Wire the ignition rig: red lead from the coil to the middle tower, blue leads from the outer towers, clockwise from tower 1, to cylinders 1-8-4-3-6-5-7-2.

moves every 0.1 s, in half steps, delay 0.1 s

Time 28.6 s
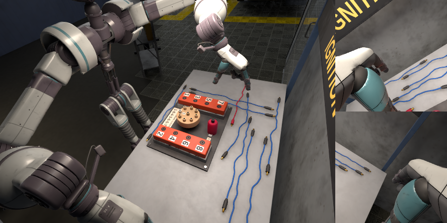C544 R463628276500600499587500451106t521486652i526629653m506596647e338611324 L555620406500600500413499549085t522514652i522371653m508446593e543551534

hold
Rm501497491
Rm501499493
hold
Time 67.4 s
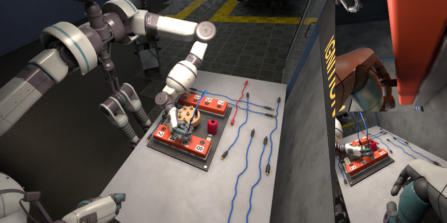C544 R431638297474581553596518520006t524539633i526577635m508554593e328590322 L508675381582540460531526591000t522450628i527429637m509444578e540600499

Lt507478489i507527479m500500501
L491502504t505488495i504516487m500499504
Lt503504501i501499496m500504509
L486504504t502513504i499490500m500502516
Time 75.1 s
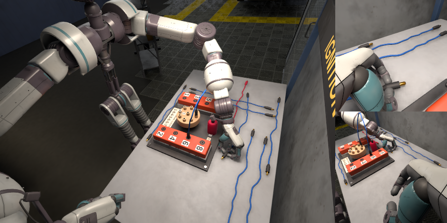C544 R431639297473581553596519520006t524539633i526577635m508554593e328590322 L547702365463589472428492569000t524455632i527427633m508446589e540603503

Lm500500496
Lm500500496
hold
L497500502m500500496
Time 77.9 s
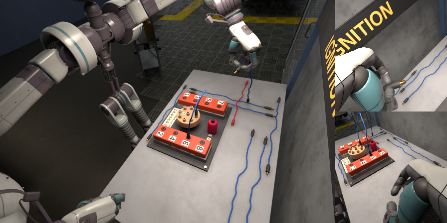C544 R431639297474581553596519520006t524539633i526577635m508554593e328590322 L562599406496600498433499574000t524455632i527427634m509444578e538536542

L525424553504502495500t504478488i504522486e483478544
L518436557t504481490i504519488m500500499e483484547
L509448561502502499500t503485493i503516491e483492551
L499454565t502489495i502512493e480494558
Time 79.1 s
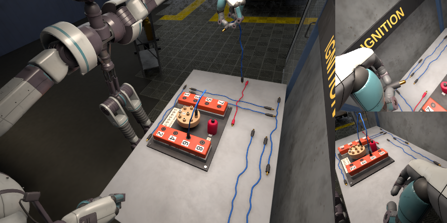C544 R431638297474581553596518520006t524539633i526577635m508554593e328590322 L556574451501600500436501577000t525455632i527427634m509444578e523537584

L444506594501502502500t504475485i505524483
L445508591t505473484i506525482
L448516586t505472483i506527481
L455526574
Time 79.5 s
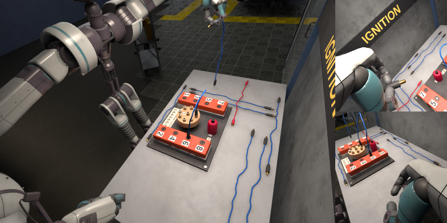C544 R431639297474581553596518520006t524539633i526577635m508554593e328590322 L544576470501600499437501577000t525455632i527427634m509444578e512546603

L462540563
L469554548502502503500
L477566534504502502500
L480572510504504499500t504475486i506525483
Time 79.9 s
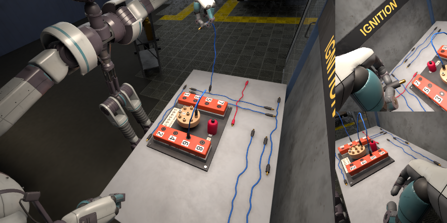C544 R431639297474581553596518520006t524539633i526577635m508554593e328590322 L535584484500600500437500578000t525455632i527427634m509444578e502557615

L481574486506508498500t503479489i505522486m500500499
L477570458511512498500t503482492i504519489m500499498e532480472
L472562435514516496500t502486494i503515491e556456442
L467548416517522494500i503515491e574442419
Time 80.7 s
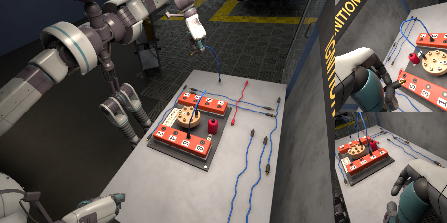C544 R431639297473581553596519520006t524539633i526577635m508554593e328590322 L524608464508598517456488589000t525455633i527427635m509444577e520547593

L459544407512528485500t504472483i507528480e559462366
L462550412510530482500e548470369
L464554416507530478500t504473483e542482370
L468560421504528476500e538500378
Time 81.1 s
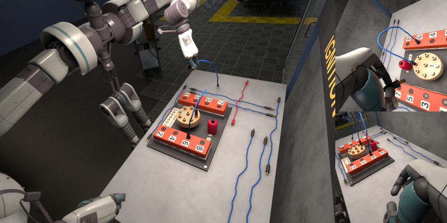C544 R431639297473581553596519520006t524539633i526577635m508554593e328590322 L516617445523594524473482595000t526454633i527427635m509444578e533538564

L470566424498528475500e533522386
L473568429494530473500e528532396
L474572434491530472500e524544401
L476572437490528470500e521554408
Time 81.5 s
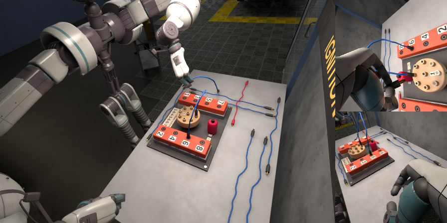C544 R431639297473581553596519520006t524539633i526577635m508554593e328590322 L510630429544588518491484598000t526454633i527427635m509444578e540541539

L480570439489526472500e515562414
L484564446486524471500e513564427
L489560454485522469500e510566441
L497550466484520468500
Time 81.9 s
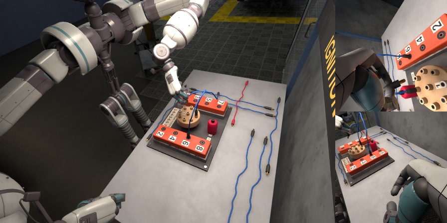C544 R431639297473581553596519520006t524539633i526577635m508554593e328590322 L506644415563578503507491599000t526454633i527427635m509444578e544552520

L504540476484516468500
L507534488482512469500
L513524494479508468500e503556486
L516520499479506468500e502562496
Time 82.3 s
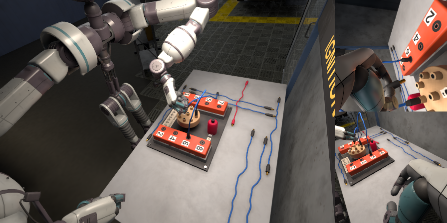C544 R431639297473581553596519520006t524539633i526577635m508554593e328590322 L506653409578562486518500598000t526454633i527427635m509444578e545565512

L517518501481504467500e500580512
L516518502484504472500e500588526
L513512501485502477500e497582533
L508510502490502485500t503475485i506527480e497560525
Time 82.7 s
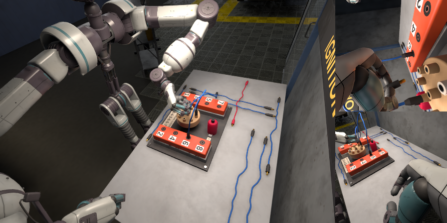C544 R431638297474581553596518520006t524539633i526577635m508554593e328590322 L510655408588541476522509597000t526454633i527427635m509444578e545580514

Le497528514
hold
Lt502478488i505524483m500499498
Lt501482491i504521486m500499497
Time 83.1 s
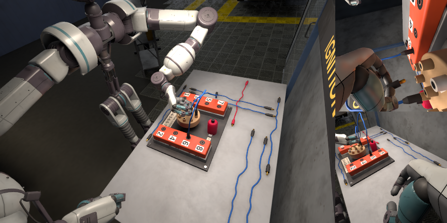C544 R431638297473581553596519520006t524539633i526577635m508554593e328590322 L511656408590534474523512597000t526454633i527427635m509444578e544588517

Lt500486494i503518489
L499504503501500494500t500489496i503515491m500500499
L498508501503498486500m500501501
L497516499506498480500e493526474
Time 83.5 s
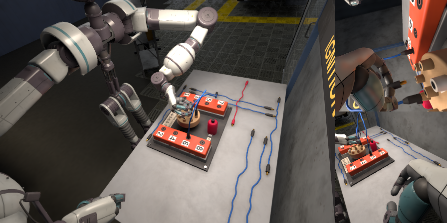C544 R431639297473581553596519520006t524539633i526577635m508554593e328590322 L511656408591533474524511597000t525455634i530427635m509443576e544588517

L496522498506498480500e491546487
L497524499505498485500t502488494m500500502e492548498
L498526501503500491500
L501518502
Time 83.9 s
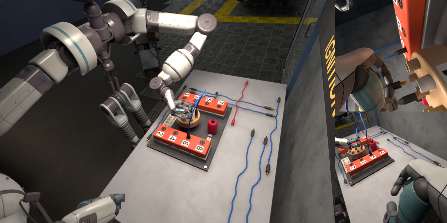C544 R431639297473581553596519520006t524539633i526577635m508554593e328590322 L510660408594523476523505597000t525455634i530427635m509444577e543596514

L500516500
Lt502487494i501516489
Lt504484492i502519487
L501508502t505481490i501521485
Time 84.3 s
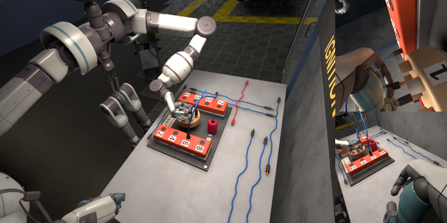C544 R431639297473581553596519520006t524539633i526577635m508554593e328590322 L510662408595520476524504597000t523455633i531427635m509444578e542598513

Lt507478488i500523483
Lt508474485i506526480
Lt508472484i506528479
L500498500
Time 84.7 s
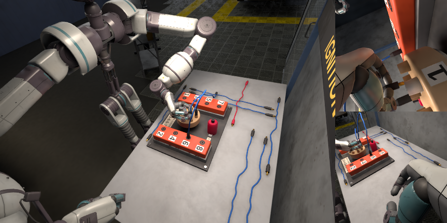C544 R431639297473581553596519520006t524539633i526577635m508554593e328590322 L511663408595521476524504597000t522455633i528427635m509444578e542598513

L502488499
L502478499
L500474500t507476487i505525481m500500499e503480501
L498480501t507480490i505523484m500499497e502484499
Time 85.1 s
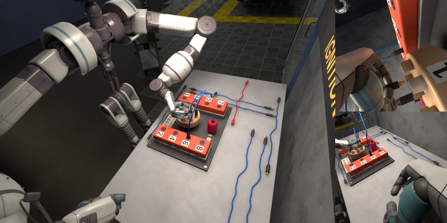C544 R431639297473581553596519520006t524539633i526577635m508554593e328590322 L511661408595521476524504597000t523455633i528427635m509444578e543597514

Lt506483493i504519487e502492499
Lt504487495i503516490
Lt504489496i503514491m500500501
hold
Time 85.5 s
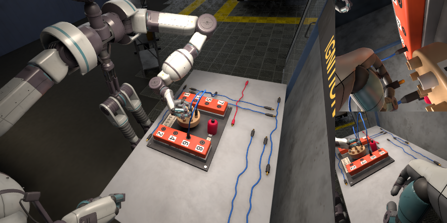C544 R431639297473581553596519520006t524539633i526577635m508554593e328590322 L510658408595521476524504597000t525455633i527427635m509443576e543595514

hold
Lt502488495m500501502
hold
hold
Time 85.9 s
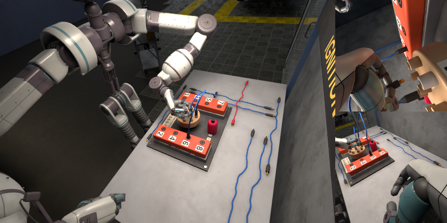C544 R431639297473581553596519520006t524539633i526577635m508554593e328590322 L511658408595521476524504597000t526456634i527427635m509443577e543595514

hold
hold
hold
L500504500507500500500
L499510498516498502500
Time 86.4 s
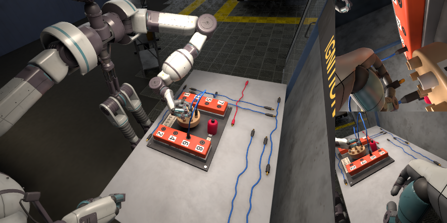C544 R431639297473581553596519520006t524539633i526577635m508554593e328590322 L511658408595521476524503597000t526456634i527427635m509444578e543595514

L501516497517498501500
L501520497512500500500t502486494i504516489
L500518500507500500500
L500514500t501488495i501515490e500502493
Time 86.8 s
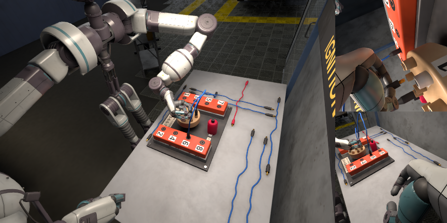C544 R431639297473581553596519520006t524539633i526577635m508554593e328590322 L511661407595523479523494597000t526455634i529427635m509444578e543594512

L500508500e499498496
Lt504488495e499498498
hold
Li502514491
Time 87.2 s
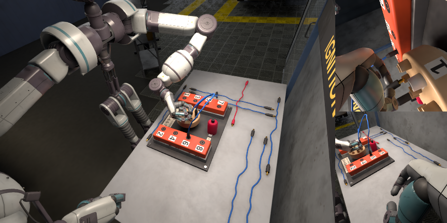C544 R431638297474581553596518520006t524539633i526577635m508554593e328590322 L510663408595523479523493597000t525456634i528427634m509444578e543595511

hold
Li503513492
hold
L500502500498500501500
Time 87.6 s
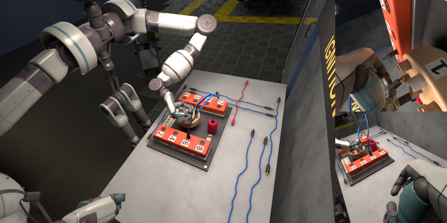C544 R431639297473581553596519520006t524539633i526577635m508554593e328590322 L510663408595524479523493597001t527457635i527428634m509444578e543595511

L501504502496500501500
L501508502496500501500
L501510502496500501500
L501510502496500501500
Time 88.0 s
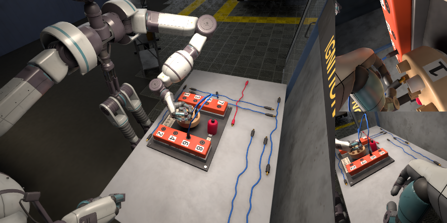C544 R431639297473581553596519520006t524539633i526577635m508554593e328590322 L510664408595524479523495597001t527457635i528428634m509444578e542596511

L502512503496500501500t501484492i502515491
L504514502t501481490i502517489
L504516502t503478488i503520487
L504520502500500500500t505475486i503523485
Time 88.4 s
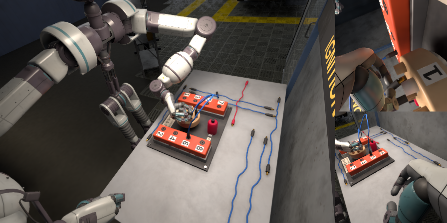C544 R430639297474581553596518520006t524539633i526577635m508554593e328590322 L510665408595524478523498597001t525457635i529427634m509444578e542598513

L504520502t507473484i502525482e499522510
L504522502t509470482i505527480e496530517
L506524501t509470480i506527481e494534520
L508524502t510472482e495526518
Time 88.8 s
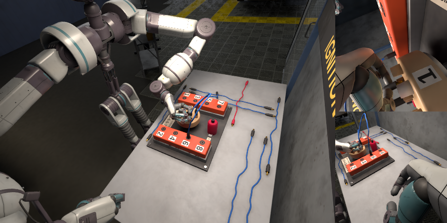C544 R430639297473581553596519520006t524539633i526577635m508554593e328590322 L510667408595524478523499597000t519454632i527427635m509444578e542601514

Lt510472483
hold
hold
hold
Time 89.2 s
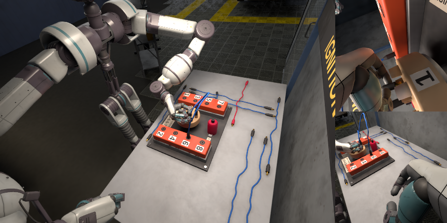C544 R430639297473581553596519520006t524539633i526577635m508554593e328590322 L510668408594524478523500597000t516453631i527427635m509444578e541604516

L506516506499500498500
L507514507496500501500
L507516507494500499500
L504518507494500499500
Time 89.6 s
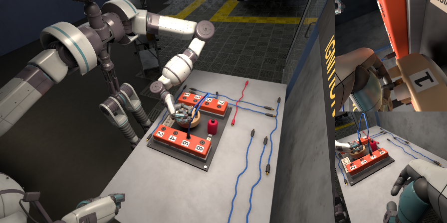C544 R430639297473581553596519520006t524539633i526577635m508554593e328590322 L510668408594524477523502597000t516453631i527427635m509444578e541605518

L506520506
L506524506
hold
hold
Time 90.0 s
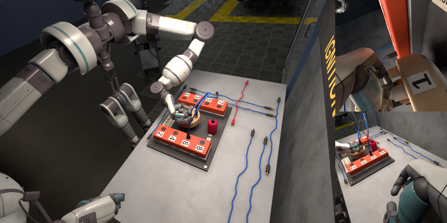C544 R430638297474581553596518520006t524539633i526577635m508554593e328590322 L510668408594523476523506597000t515453631i527427635m509444578e540606519

hold
hold
L506510506
L506498506
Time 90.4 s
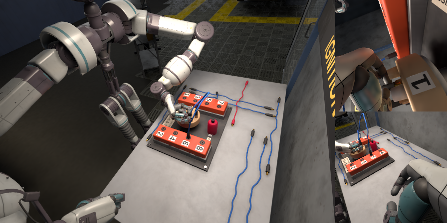C544 R430639297474581553596518520006t524539633i526577635m508554593e328590322 L510668409594524476523506597000t515452631i527427635m509444578e540607519

L507488503e504484499
L506478501e505478497
L500470500t512475484i506526482e504476499
L497472502t511478487i505523485m500500499e504482502
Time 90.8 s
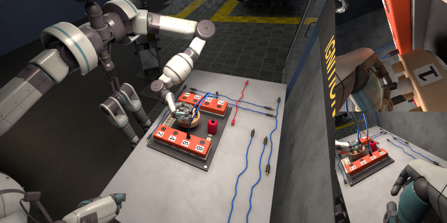C544 R431638297473581553596518520006t524539633i526577635m508554593e328589322 L511665409594523476523505597000t516453631i527427635m509444578e541604519

L497470499t510482490i504520488m500499497e504482502
L500476500t509485493i503516491e504486502
L502486499t508488495i502513493m500499499
Lm500500501
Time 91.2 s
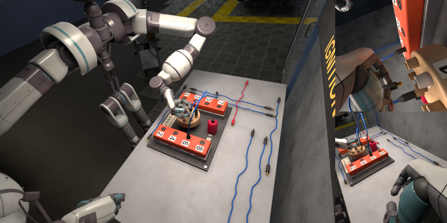C544 R431638297474581553596518520006t524539633i526577635m508554593e328590322 L510659409594523476523505597000t517454632i527427635m509443576e542600520

L500500500
hold
Lt506487493m500501502
hold
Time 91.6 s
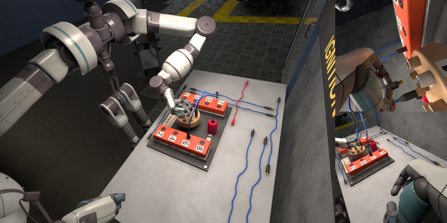C544 R431638297474581553596518520006t524539633i526577635m508554593e328590322 L510658409594523476523505597000t520455633i527427636m509443577e542600520

L500504500
L500506500
hold
R500502500
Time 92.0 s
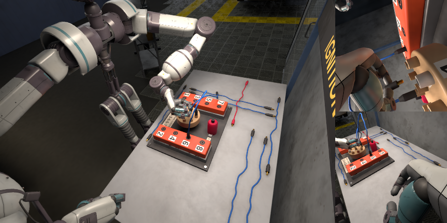C544 R431638297474581553596518520006t524539633i526577635m508554593e328590322 L510659409594523476523505597000t521455633i527427636m509444579e542600520

Lt502486493
hold
L499502498499500498500
L499506496496500491500
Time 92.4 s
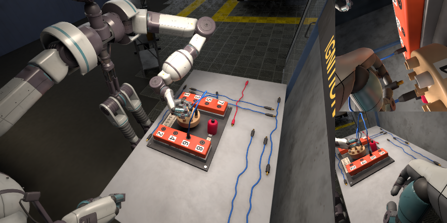C544 R431638297474581553596518520006t524539633i526577635m508554593e328590322 L510659409594523476523505597000t520455632i527427636m509444579e542600520

L500512493495500484500
L498518494494500483500
L498518494496498486500t503487493
L498518497497498492500t503486492i503515491
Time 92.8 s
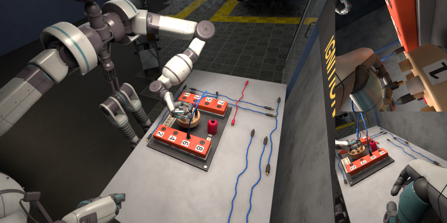C544 R431639297473581553596519520006t524539633i526577635m508554593e328590322 L510661408596513476524506597000t520455632i527427636m509444579e541604517

L499516498499500496500t504483490i504518489e491528508
L500514500t503486493i503514492m500500499e491532520
Lt503487494e495524518
Lt504485492i504516490
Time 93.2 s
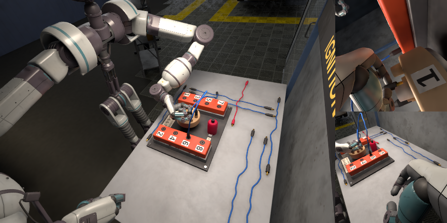C544 R431638297474581553596518520006t524539633i526577635m508554593e328590322 L510663407597510476523506597000t518454632i527427636m509444578e539610518

L501506502500500500500t505482490i504519488m500500501
Lt505479489i502521487m500500501
Lt506477486i500522486
Lt509475485i504526483
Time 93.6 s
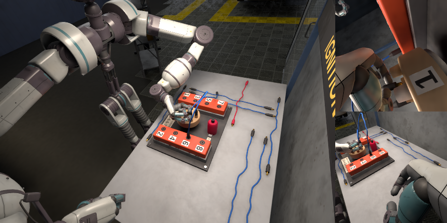C544 R431639297473581553596519520006t524539633i526577635m508554593e328590322 L510664407597510476523507597000t516453631i528427635m509444579e539612518

L501496502t509474483i504527481
L501488502
L500480500t509474484
L500478500t508478487i504524485m500500499
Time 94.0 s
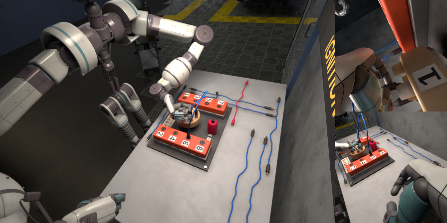C544 R431639297474581553596518520006t524539633i526577635m508554593e328590322 L510662408597510476523506597000t516453631i528427636m509444579e539611519

L500486500t507481489i503521487m500499497
L500494500t507485492i503517490
Lt506489494i502513492
Li499511494m500500501
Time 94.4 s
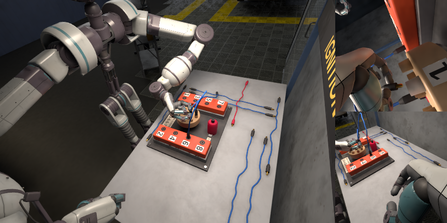C544 R431639297474581553596519520006t524539633i526577635m508554593e328590322 L510660408597510476523506597000t516453632i534429635m509443576e540610519

Lt506487493i495508495
Lt506488494m500501502
L500500500i500511494
L500498500i501512493
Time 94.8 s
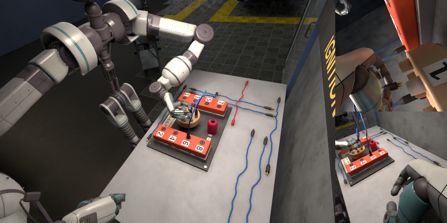C544 R431639297473581553596519520006t524539633i526577635m508554593e328590322 L510659407597510476523506597000t517454632i529427635m509444577e540610519

hold
hold
hold
hold
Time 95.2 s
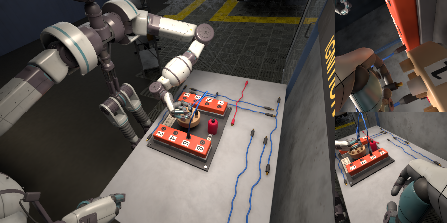C544 R431639297473581553596519520006t524539633i526577635m508554593e328590322 L510659407597510476523506597000t517454632i528427635m509444578e540610519

hold
hold
L499496503505502508500e504480507
L501490504509504518500
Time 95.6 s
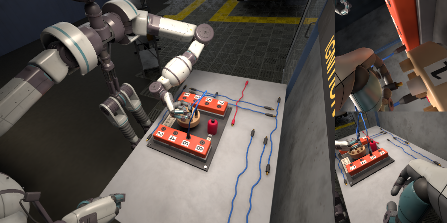C544 R431639297473581553596519520006t524539633i526577635m508554593e328590322 L510659407597510476523506597000t517454632i528427635m509444578e540610519

L503480508512506526500t506486493i501514492m500500501
L503482512516506532500e517444537
L503478512519506533500t506485492i502515491e516434535
L504478509520506535500t507482490i504519489e513432535
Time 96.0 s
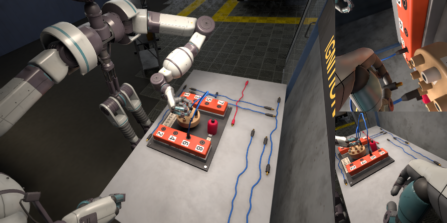C544 R431639297473581553596519520006t524539633i526577635m508554593e328590322 L511657409592531474526501596000t517454632i527427636m509444579e542601525

L504478507520504535500t507479488i504521487e510430534
L503480508520504535500t507476486i504523485e508430531
L505476508519502533500t508474483i505526482e507426529
L506476513520500535500t509473482e504426528
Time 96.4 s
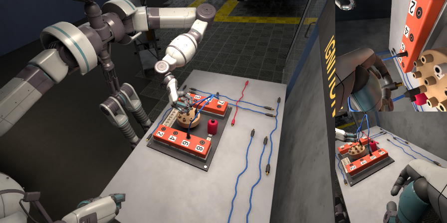C544 R431638297474581553596518520006t524539633i526577635m508554593e328590322 L511653411581555478530494595000t516454631i528427636m509444579e544587532

L509468518517496534500t509473483i504527481e502426529
L511460524516492532500i505527481
L515454533516488532500
L517444541515484531500
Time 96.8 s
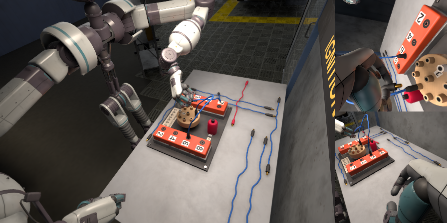C544 R431639297473581553596519520006t524539633i526577635m508554593e328590322 L512648416566574488529489595000t514453631i528428635m509444579e545572538

L518436550512480530500
L521432558510474530500i504524483e481436567
L526426566509470528500e475438576
L527422571507470526500
